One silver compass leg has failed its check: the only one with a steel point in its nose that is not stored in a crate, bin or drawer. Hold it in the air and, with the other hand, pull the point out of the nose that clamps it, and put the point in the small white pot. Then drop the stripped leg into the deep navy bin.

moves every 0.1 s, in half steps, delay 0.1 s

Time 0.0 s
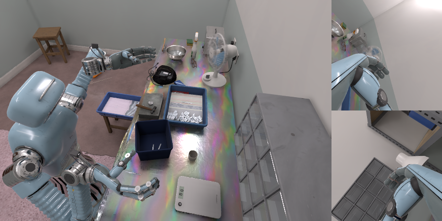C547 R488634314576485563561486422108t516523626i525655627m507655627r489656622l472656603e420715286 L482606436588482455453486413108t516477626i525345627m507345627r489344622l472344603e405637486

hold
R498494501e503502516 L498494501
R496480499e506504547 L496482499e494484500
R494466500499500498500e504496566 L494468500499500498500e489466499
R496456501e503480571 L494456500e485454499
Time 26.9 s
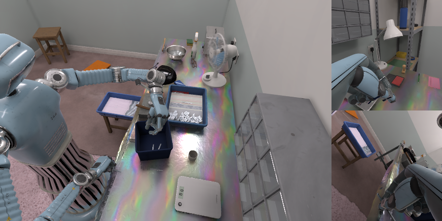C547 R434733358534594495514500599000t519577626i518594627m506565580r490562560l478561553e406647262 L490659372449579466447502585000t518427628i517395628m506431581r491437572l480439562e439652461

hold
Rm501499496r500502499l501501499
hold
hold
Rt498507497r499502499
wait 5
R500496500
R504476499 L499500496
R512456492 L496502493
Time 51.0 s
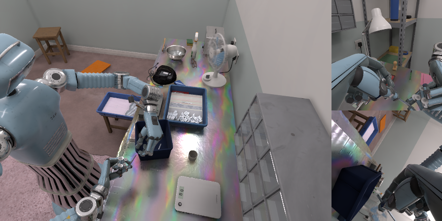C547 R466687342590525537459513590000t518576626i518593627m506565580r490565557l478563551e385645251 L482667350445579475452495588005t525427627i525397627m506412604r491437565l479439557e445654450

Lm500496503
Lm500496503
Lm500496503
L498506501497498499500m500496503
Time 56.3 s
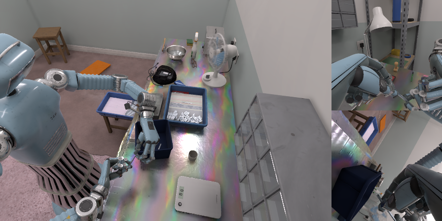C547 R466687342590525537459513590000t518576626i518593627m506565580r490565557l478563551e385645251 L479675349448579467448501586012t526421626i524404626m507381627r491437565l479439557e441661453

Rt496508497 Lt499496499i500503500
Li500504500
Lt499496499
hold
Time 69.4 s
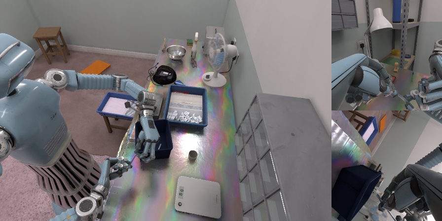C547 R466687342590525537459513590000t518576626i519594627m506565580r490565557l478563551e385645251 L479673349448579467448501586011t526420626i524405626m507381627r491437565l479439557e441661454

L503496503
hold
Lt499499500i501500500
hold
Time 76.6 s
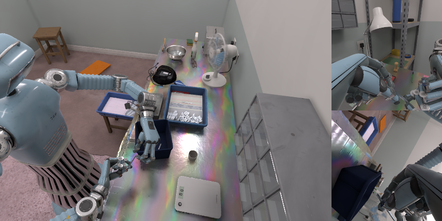C547 R466687342590525537459513590000t519576626i519594627m506565580r490565557l478563551e385645251 L479674349448579467448501586027t525434629i525400627m507381627r491437565l479439557e441661453

hold
Lt500492498i500502499
hold
Li500501500
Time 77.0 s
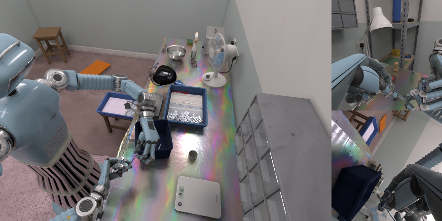C547 R466687342590525537459513590000t519576626i519594627m506565580r490565557l478563551e385645251 L479674349448579467448501586016t525425627i524404626m507381627r491437565l479439557e441661453

Lt501497499
Lt501497499
hold
Lt500497499
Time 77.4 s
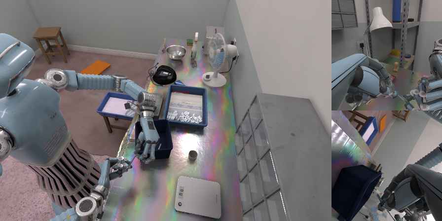C547 R466687342590525537459513590000t519576626i519594627m506565580r490565557l478563551e385645251 L479674349448579467448501586012t526421626i525405626m507381627r491437565l479439557e441661453

Lt499497499i499502499
Lt499497499
Li499503498
Li500504499
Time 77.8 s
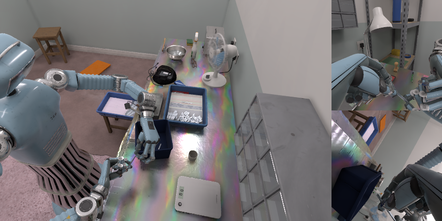C547 R466687342590525537459513590000t519576626i519594627m506565580r490565557l478563551e385645251 L479674349448579467448501586010t525419626i524405626m507381627r491437565l479439557e441661453

L501496502
hold
L503496501
hold
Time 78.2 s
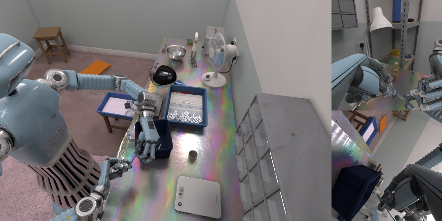C547 R466687342590525537459513590000t519576626i519594627m506565580r490565557l478563551e385645251 L479674349448579467448501586010t525420626i525406626m507381627r491437565l479439557e441661453

L500498500
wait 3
L501498502
L501496502
hold
hold
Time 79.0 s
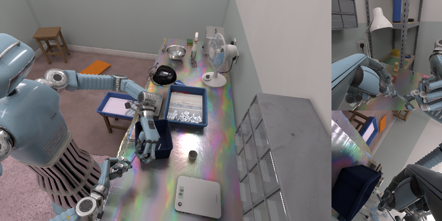C547 R466687342590525537459513590000t519576626i519594627m506565580r490565557l478563551e385645251 L479674349448579467448501586010t525420626i525406626m507381627r491437565l479439557e441661453

hold
Lt502504501i500495502
Lt503504501
Li500495502
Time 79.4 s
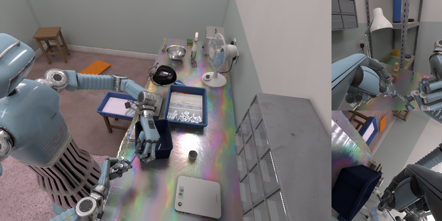C547 R466687342590525537459513590000t519576626i519594627m506565580r490565557l478563551e385645251 L479674349448579467448501586011t525420626i525405626m507381627r491437565l479439557e441661453

Lt500503501i500496501
Lt498503501i500498500
Li500500499
Lt498503500
Lt499503501
hold
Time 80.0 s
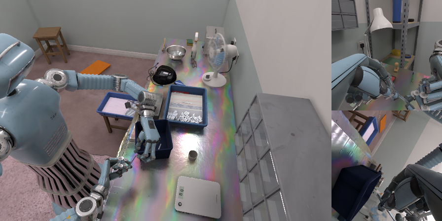C547 R466687342590525537459513590000t519576626i519594627m506565580r490565557l478563551e385645251 L479673349448579467448501586019t525427628i525400627m507381627r491437565l479439557e441661453

Lt500499499
Lt500503500
hold
Lt500501500
Lt500501500
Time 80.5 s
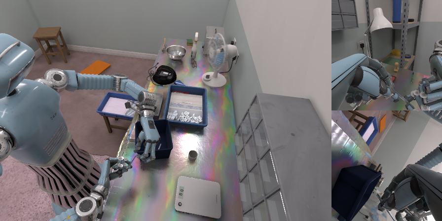C547 R466687342590525537459513590000t519576626i519594627m506565580r490565557l478563551e385645251 L479674349448579467448501586023t525430628i525400627m507381627r491437565l479439557e441661453

L497502499t500501500
Lt500501500
Lt500501500
Lt500501501
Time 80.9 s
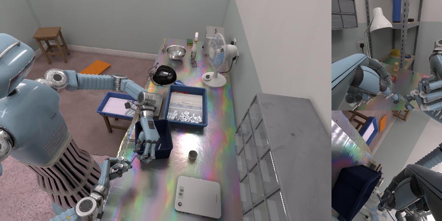C547 R466687342590525537459513590000t519576626i519594627m506565580r490565557l478563551e385645251 L479674349448579467448501586024t525432628i525400627m507381627r491437565l479439557e441661453

L500500500
Li500505499
Lt500493499
Lt500494499
Lt500494499
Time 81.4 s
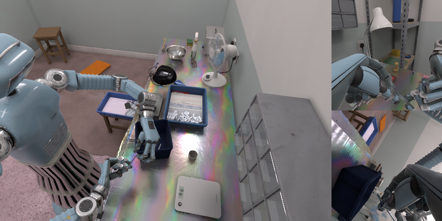C547 R466687342590525537459513590000t519576626i519594627m506565580r490565557l478563551e385645251 L479674349448579467448501586022t525431629i525404627m507381627r491437565l479439557e441661453

Lt501493498
hold
Lt501495499
Lt500497499
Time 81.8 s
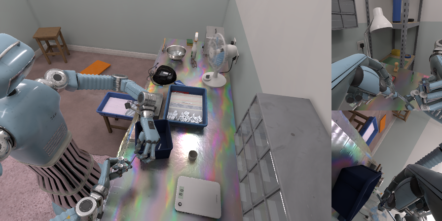C547 R466687342590525537459513590000t519576626i519594627m506565580r490565557l478563551e385645251 L479674349448579467448501586013t525422627i525405626m507381627r491437565l479439557e441661453

Lt500497499i500501499
Li499502499
Lt499497499
Lt499497499i499503499
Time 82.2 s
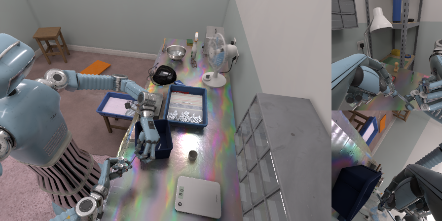C547 R466687342590525537459513590000t519576626i519594627m506565580r490565557l478563551e385645251 L479674349448579467448501586011t525420626i525405626m507381627r491437565l479439557e441661453

hold
Lt501497499i500504499
L500498500
L501496502
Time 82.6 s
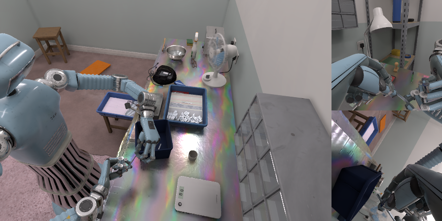C547 R466687342590525537459513590000t519576626i519594627m506565580r490565557l478563551e385645251 L479674349448579467448501586010t525419626i524405626m507381627r491437565l479439557e441661453

hold
hold
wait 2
L500498500
L503496501
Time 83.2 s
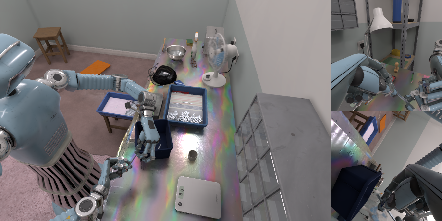C547 R466687342590525537459513590000t519576626i519594627m506565580r490565557l478563551e385645251 L479674349448579467448501586010t525419626i525405626m507381627r491437565l479439557e441661453

hold
L501498502
L501496502
hold
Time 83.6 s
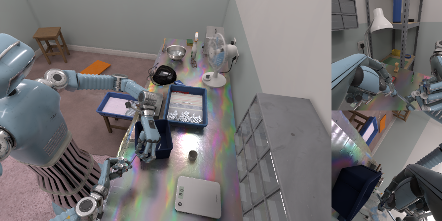C547 R466687342590525537459513590000t519576626i519594627m506565580r490565557l478563551e385645251 L480673349448579467448501586010t525419626i525405626m507381627r491437565l479439557e441661453

L503494501
L503494503
L503492503
L503494503
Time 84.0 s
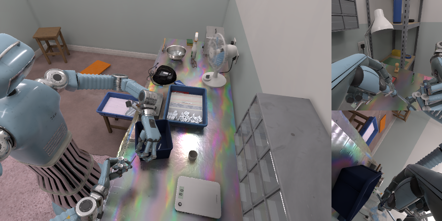C547 R466687342590525537459513590000t519576626i519594627m506565580r490565557l478563551e385645251 L481672350448579467448501586010t525419626i525405626m507381627r491437565l479439557e441660453

hold
hold
hold
L503494501
L508488504
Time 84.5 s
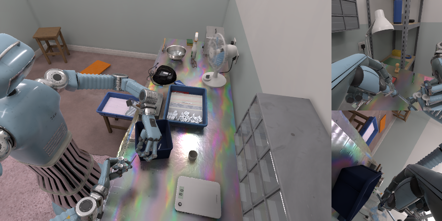C547 R466687342590525537459513590000t519576626i519594627m506565580r490565557l478563551e385645251 L481671350448579467448501586010t525419626i525405626m507381627r491437565l479439557e441660453

L517476511
L530470519501496497500
L552482527507490489500
L569502533511486482500
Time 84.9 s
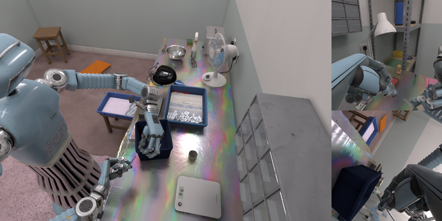C547 R466687342590525537459513590000t519576626i519594627m506565580r490565557l478563551e385645251 L485667352449579467447501585010t525419626i525405626m507381627r491437565l479439557e443657453

L576520535513484476500e503482508
L575532533514482474500
L574538532514480474500
L574542532512478475500
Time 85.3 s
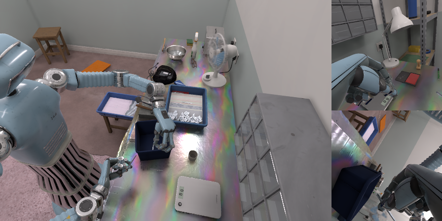C547 R466687342590525537459513590000t519576626i519594627m506565580r490565557l478563551e385645251 L502671360466589470438503579010t525419626i525405626m507381627r491437565l479439557e444653454

L574548530512478475500
L572554530512478475500
L569558529511478477500
L567560528509478478500
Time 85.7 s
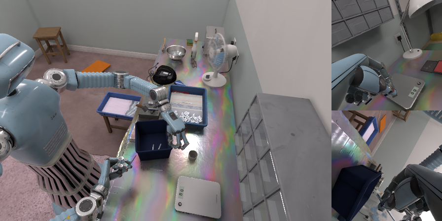C547 R466687342590525537459513590000t519576626i519594627m506565580r490565557l478563551e385645251 L519681367488596475427509568010t525419626i525405626m507381627r491437565l479439557e443655453

L567564528509478478500
L564566527507480478500
R500500500502500499500 L564568527507480478500
L563566525507480478500
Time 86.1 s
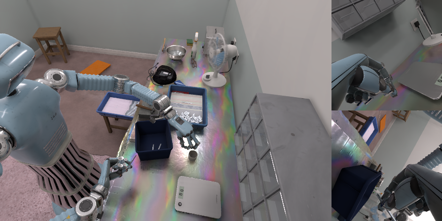C547 R466687342590525537459513590000t519576626i519594627m506565580r490565557l478563551e385645251 L535695373506598480420516557010t525419626i525405626m507381627r491437565l479439557e443661449

L554558522506482481500
L539544516506486485500
L520524508503492490500
L507508502
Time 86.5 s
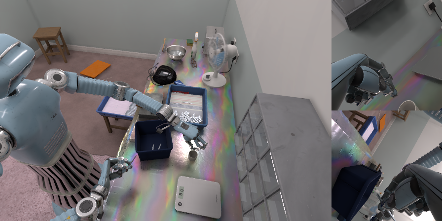C547 R466687342590525537459512591000t519576626i519594627m506565580r490565557l478563551e385645251 L548707378521597487416524548010t525419626i525405626m507381627r491437565l479439557e443667442

hold
hold
L503520501
L505540502
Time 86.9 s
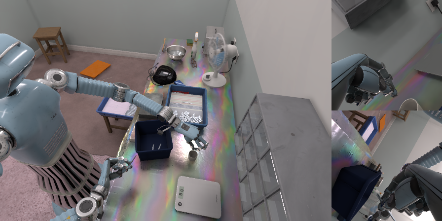C547 R466687342590525537459512591000t519576626i519594627m506565580r490565557l478563551e385645251 L549708379523597487415526547010t525419626i525405626m507381627r491437565l479439557e443668441

L503548503
L503544503
L501536502
L501524502500498500500
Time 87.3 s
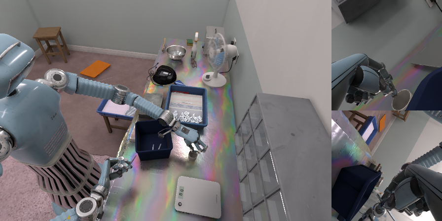C547 R466687342590525537459512591000t519576626i519594627m506565580r490565557l478563551e385645251 L550718379523597487415526547010t525419626i525405626m507381627r491437565l479439557e443670437

L501512502
hold
hold
hold
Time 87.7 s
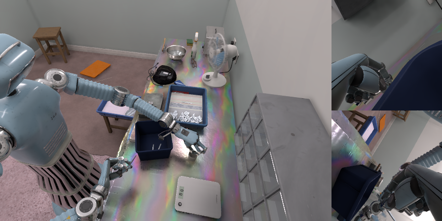C547 R466687342590525537459512591000t519576626i519594627m506565580r490565557l478563551e385645251 L550721379523597488415526546010t525419626i525405626m507381627r491437565l479439557e443671436

Lt500503501i500495502
hold
Lt501503501i500495502
Lt500503501i500496501
Li500497500
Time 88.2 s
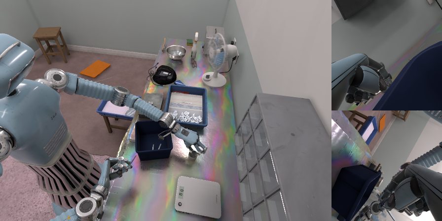C547 R466687342590525537459512591000t519576626i519594627m506565580r490565557l478563551e385645251 L550721379523597488415526546014t526422627i525401628m507381627r491437565l479439557e443671436

Li500497499
hold
hold
hold
L498474501
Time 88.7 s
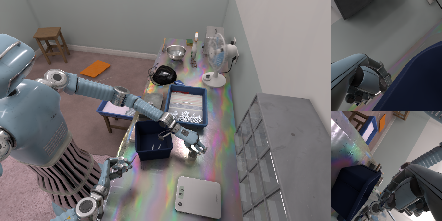C547 R466687342590525537459512591000t519576626i519594627m506565580r490565557l478563551e385645251 L550721379523597488415526546018t526424628i525397627m507381627r491437565l479439557e443671436

R501498502500502500500 L498446501t500499500
R501498510503506508500 L498420505e503474533
R505498520507510514500 L493408511e502470542
R510496528511514519500 L486408528499496498500e490478552
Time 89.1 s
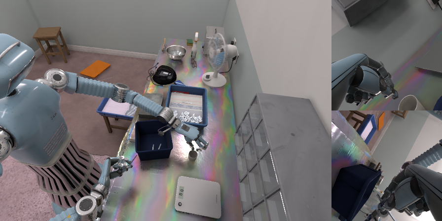C547 R466687343590528535462509592000t519576626i519594627m506565580r490565557l478563551e385645251 L550708380523597488415526546018t526423627i525397627m507381627r491437565l479439557e443668440

R511496532515518525500 L476418546499492496500e479486562
R510496535515520526500 L466430562498490494500
R510496537515520526500 L461442571498488494500
R512494536515520526500 L460448575497486497500
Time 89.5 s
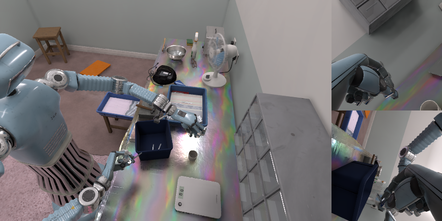C547 R469687350587541526475493596000t519576626i519594627m506565580r490565557l478563551e389646252 L544691391527596489413529540018t526423627i525397627m507381627r491437565l479439557e439665453

R512496536515520526500 L460448575497488497500
R512496536515520525500 L458448576498488494500
R512496534515520526500 L459450578498486494500
R514494533515520526500 L459450578499486496500
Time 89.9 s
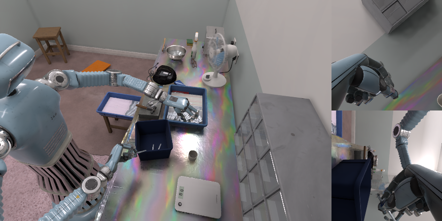C547 R472687358581556519493478597000t519576626i519594627m506565580r490565557l478563551e395648255 L536679408532594490411534530017t526423627i525397627m507381627r491437565l479439557e429663467

R514496533515520526500 L460450575499488496500
R514496535515520526500 L466458562497490497500
R514496533515520525500 L475470549497492499500
R514496533515520525500 L486484528
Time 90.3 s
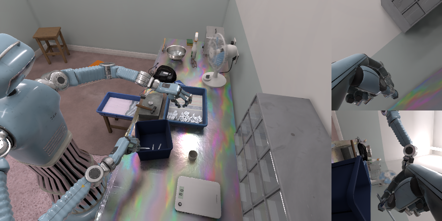C547 R475687365570570514513467594000t519576626i519594627m506565580r490565557l478563551e401650259 L528669423536593491410538521017t526423627i525397627m507381627r491437565l479439557e419659479

R514496533515520526500 L494494508500498500500
R516496533515518526500e531512528
R516496533515518525500e531512529
R514496533515520525500
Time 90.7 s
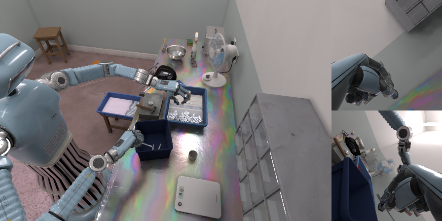C547 R478687373557581514534462586000t519576626i519594627m506565580r490565557l478563551e408654265 L527667425537593492410538520017t526423627i525397627m507381627r491437565l479439557e417657481

R514496533515520526500 L500500500
R516496533515520526500
R516498533515520526500
R517504537515520525500
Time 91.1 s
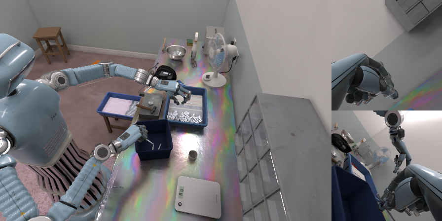C547 R480686380542589516555461574000t519576626i519594627m506565580r490565557l478563551e414658272 L527667425537593492409538520017t526423627i525397627m507381627r491437565l479439557e417657481

R519510542515520525500
R522532552513516521500
R524550557510512516500
R519552550504508507500e512542559
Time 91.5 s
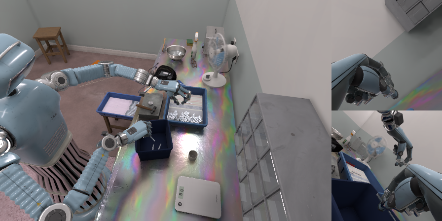C547 R484692391527594521570465562000t519576626i519594627m506565580r490565557l478563551e420665284 L527667425537593492409538520017t526423627i525397627m507381627r491437565l479439557e417657481

R514544540
R507532527
R503520516
R502510506
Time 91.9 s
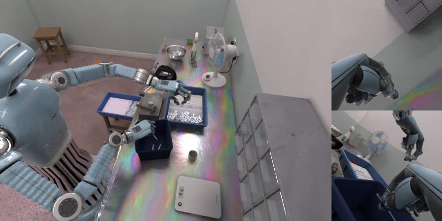C547 R487701399526594522572466560000t519576626i519594627m506565580r490565557l478563551e422672294 L527667425537593492409538520017t526423627i525397627m507381627r491437565l479439557e417657481

hold
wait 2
Lt500499500
Rt499506497i500494498m501499497
Rt500502499i500498499m500500499
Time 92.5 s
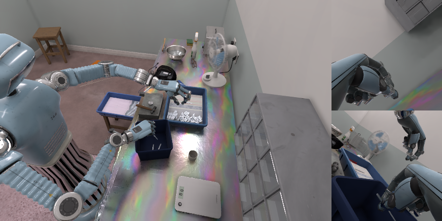C547 R488701399527594522572466560000t519576626i519594627m506565580r490565557l478563551e421674295 L527667425537593492410538520017t526423627i525397627m507381627r491437565l479439557e417657481

Rt500499500i500501500m500500499l500500501 Lt499500500
Rt500496500i500503500m500500499l500500501 Lt499501500
Rt499495502i500504500m500500499l501500500 Lt500501500
Rt498479500i499522499m501502501r501497504l502498504
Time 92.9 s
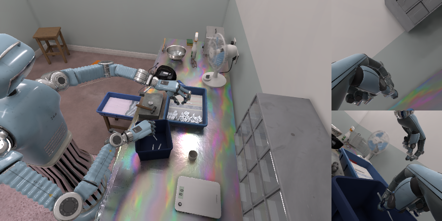C547 R488701399527594522572466560000t520575626i519596628m506564580r490565558l478563552e421674295 L527667425537593492410538520017t525422627i525397627m507381627r491437565l479439557e417657481

Rt497483501i498522500m501502500r501497506l501500504 Lt500499499
Rt498491500i498516500m501502500r500500507l501499507 Lt500499500
Rt499501500m500503501r500500505l501500504
Rt499503500l501500503
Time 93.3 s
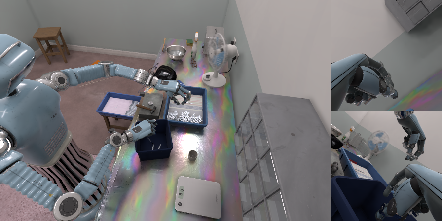C547 R488701399527594522572466560017t517558627i517617628m507566580r491562563l478562556e421674295 L527667425537593492410538520017t525422627i525397627m507381627r491437565l479439557e417657481

Rt500503499r500500503l501500502 Lt500499499
Rt500504498r500500503l501500502 Lt500501500
Rt499502499l501500502 Lt501500500
Rr500500503l501500502 Lt500501500
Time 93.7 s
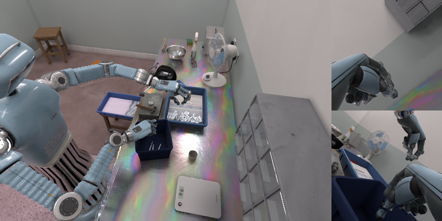C547 R488701399527594522572466560017t517560628i517618628m507570581r491563567l479561560e421674295 L527667425537593492410538520016t525422627i525397627m507381627r491437565l479439557e417657481

Rr500500503
Rl501500502 Lt500499499
Lt499500500
Lt500499500
Lt500499500
Lt500499500
R498496501 Lt500501500
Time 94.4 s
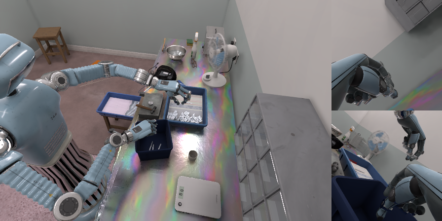C547 R488701399527594522572466560017t517560627i517618628m507570581r491563571l479561563e421674295 L527667425537593492409538520016t525421626i525397627m507381627r491437565l479439557e417657481

R500474500
R499450498 Lt500501500
R497428491 Lt500499500
R495418479e518440473
